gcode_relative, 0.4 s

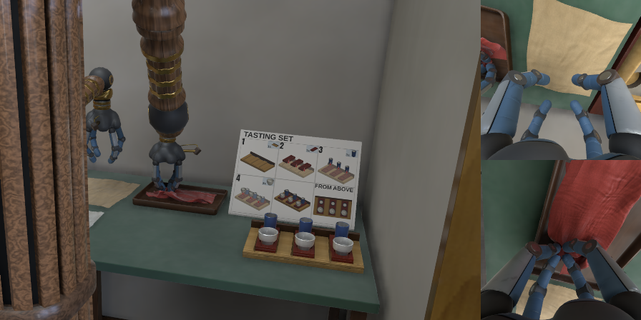R 744 -57 25, 0 0 -100, -91 42 0, 12, tips 0 -14 179, 19 0 179, 0 17 179, -16 0 180. L 722 176 129, 7 1 -100, -84 54 -5, 66, tips 0 43 179, 43 0 179, 0 -43 179, -43 0 179. Base. Camera -776 -558 617, 95 14 -28, 17 -98 6

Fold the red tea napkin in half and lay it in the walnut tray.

T1 G91 G1 X0.0 Y0.0 Z0.0 A0.0 B0.0 C0.0 S0.0
T1 M100 (thumb) 0.0 0.9 0.0
T1 M100 (index) -5.9 0.3 0.4
T1 M100 (middle) 0.1 -3.3 -0.2
T1 M100 (ring) 0.5 -0.4 -0.1
T2 G91 G1 X0.0 Y0.0 Z0.0 A0.0 B0.0 C0.0 S66.1
